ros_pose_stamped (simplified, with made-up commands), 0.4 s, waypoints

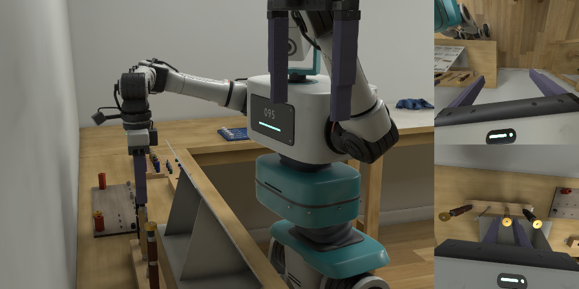R 463 -60 206, 0 0 -100, -25 -97 0, 34. L 383 485 508, 0 0 -100, 0 100 0, 128. Base. Camera 770 1033 635, -41 -87 -27, -90 43 -2
right_pose: {position: {x: 0.4635, y: -0.0596, z: 0.2057}, orientation: {x: 0.992, y: -0.127, z: 0.000, w: 0.001}}
right_gripper: {position: 0.0338}
left_pose: {position: {x: 0.3831, y: 0.4853, z: 0.5082}, orientation: {x: 0.001, y: 1.000, z: 0.001, w: 0.000}}
left_gripper: {position: 0.1280}
base: {forward: 0.0000, left: 0.0000, turn_left: 0.000}

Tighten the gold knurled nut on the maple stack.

right_pose: {position: {x: 0.4632, y: -0.0595, z: 0.2055}, orientation: {x: 0.993, y: -0.114, z: 0.000, w: 0.001}}
right_gripper: {position: 0.0000}
left_pose: {position: {x: 0.3832, y: 0.4853, z: 0.5083}, orientation: {x: 0.001, y: 1.000, z: 0.001, w: 0.001}}
base: {forward: -0.0001, left: 0.0000, turn_left: 0.000}
